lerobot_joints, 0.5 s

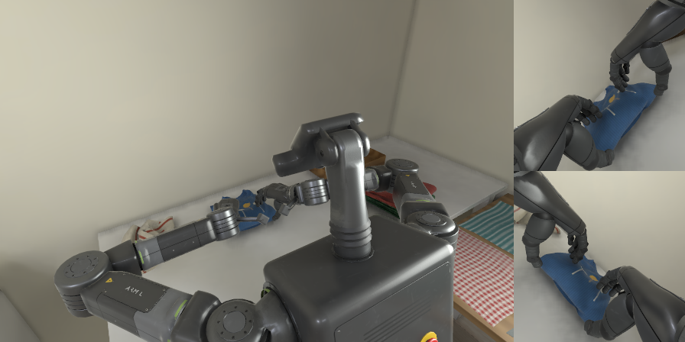R joints 96 44 -82 131 29 -73 73, 531 -68 54, 35 13 -93, 87 31 37, 57, tips 15 11 125, 21 83 125, 4 83 126, -13 84 122, -28 85 109. L joints 105 43 -93 129 31 -65 76, 534 51 53, 34 -15 -93, -84 38 -38, 58, tips 15 -10 124, 21 -83 125, 4 -83 125, -12 -84 121, -27 -86 109. Torso joints 115. Base. Camera -157 293 675, 77 -37 -51, -46 -89 -5
{"right_j1.pos": 95.6, "right_j2.pos": 44.5, "right_j3.pos": -82.0, "right_j4.pos": 131.2, "right_j5.pos": 29.5, "right_j6.pos": -72.7, "right_j7.pos": 72.6, "right_grip.pos": 60, "right_thumb_x.pos": 15.1, "right_thumb_y.pos": 10.7, "right_thumb_z.pos": 124.8, "right_index_x.pos": 20.9, "right_index_y.pos": 83.2, "right_index_z.pos": 125.5, "right_middle_x.pos": 3.9, "right_middle_y.pos": 83.2, "right_middle_z.pos": 125.7, "right_ring_x.pos": -12.6, "right_ring_y.pos": 83.8, "right_ring_z.pos": 121.6, "right_little_x.pos": -27.8, "right_little_y.pos": 85.5, "right_little_z.pos": 109.3, "left_j1.pos": 105.0, "left_j2.pos": 43.4, "left_j3.pos": -92.6, "left_j4.pos": 129.3, "left_j5.pos": 30.5, "left_j6.pos": -65.0, "left_j7.pos": 76.3, "left_grip.pos": 60, "left_thumb_x.pos": 14.8, "left_thumb_y.pos": -10.4, "left_thumb_z.pos": 124.3, "left_index_x.pos": 20.8, "left_index_y.pos": -83.3, "left_index_z.pos": 125.3, "left_middle_x.pos": 4.1, "left_middle_y.pos": -83.3, "left_middle_z.pos": 125.3, "left_ring_x.pos": -12.2, "left_ring_y.pos": -83.8, "left_ring_z.pos": 121.4, "left_little_x.pos": -27.4, "left_little_y.pos": -85.8, "left_little_z.pos": 109.3, "t1.pos": 114.7, "forward.pos": 0.0, "left.pos": 0.0, "turn_left.pos": 0.0}

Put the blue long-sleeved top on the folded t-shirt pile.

{"right_j1.pos": 94.2, "right_j2.pos": 44.5, "right_j3.pos": -82.6, "right_j4.pos": 130.6, "right_j5.pos": 27.8, "right_j6.pos": -71.9, "right_j7.pos": 72.7, "right_grip.pos": 60, "right_thumb_x.pos": 15.1, "right_thumb_y.pos": 10.5, "right_thumb_z.pos": 124.8, "right_index_x.pos": 20.9, "right_index_y.pos": 83.3, "right_index_z.pos": 125.5, "right_middle_x.pos": 3.9, "right_middle_y.pos": 83.3, "right_middle_z.pos": 125.7, "right_ring_x.pos": -12.5, "right_ring_y.pos": 83.4, "right_ring_z.pos": 121.6, "right_little_x.pos": -27.7, "right_little_y.pos": 85.6, "right_little_z.pos": 109.2, "left_j1.pos": 103.7, "left_j2.pos": 43.3, "left_j3.pos": -92.9, "left_j4.pos": 128.8, "left_j5.pos": 28.9, "left_j6.pos": -64.5, "left_j7.pos": 76.5, "left_grip.pos": 60, "left_thumb_x.pos": 14.9, "left_thumb_y.pos": -10.4, "left_thumb_z.pos": 124.3, "left_index_x.pos": 20.8, "left_index_y.pos": -83.6, "left_index_z.pos": 125.3, "left_middle_x.pos": 4.1, "left_middle_y.pos": -83.4, "left_middle_z.pos": 125.3, "left_ring_x.pos": -12.2, "left_ring_y.pos": -84.0, "left_ring_z.pos": 121.4, "left_little_x.pos": -27.3, "left_little_y.pos": -85.2, "left_little_z.pos": 109.3, "t1.pos": 114.7, "forward.pos": -0.3, "left.pos": 0.0, "turn_left.pos": 0.0}
